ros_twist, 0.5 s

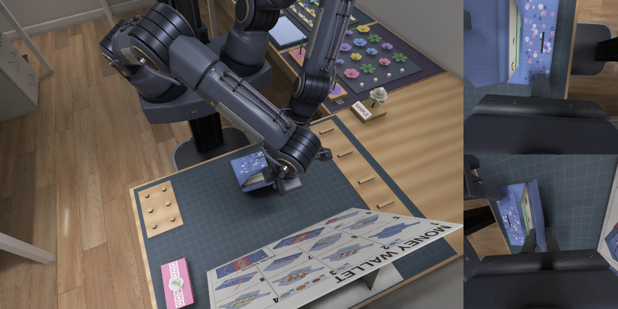R 515 45 75, -27 2 -96, 96 -6 -27, 20. L 401 129 32, -1 -26 -97, -100 4 0, 0. Base. Camera 799 -152 694, -54 16 -82, 38 92 -7

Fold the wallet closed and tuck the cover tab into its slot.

right_twist: {linear: {x: 0.017, y: 0.000, z: -0.014}, angular: {x: -0.02, y: -0.29, z: 0.00}}
right_gripper: {position: 0.020}
left_twist: {linear: {x: 0.000, y: 0.000, z: 0.000}, angular: {x: 0.00, y: 0.00, z: 0.00}}
left_gripper: {position: 0.000}
cmd_vel: {linear: {x: 0.000, y: 0.000}, angular: {z: 0.000}}
